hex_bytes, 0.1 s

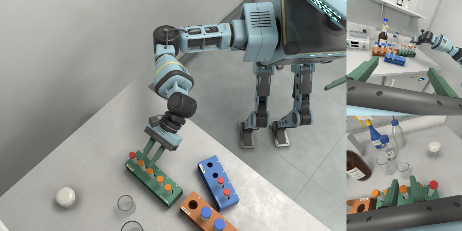R -126 1000 377, -55 53 -65, -77 0 64, 26. L 481 915 524, -92 9 -38, -39 -6 92, 110. Camera 1175, -4 88 47, 100 4 0

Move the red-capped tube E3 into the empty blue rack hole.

7CE8E77F07DC7EA816C3D800801801800800800000
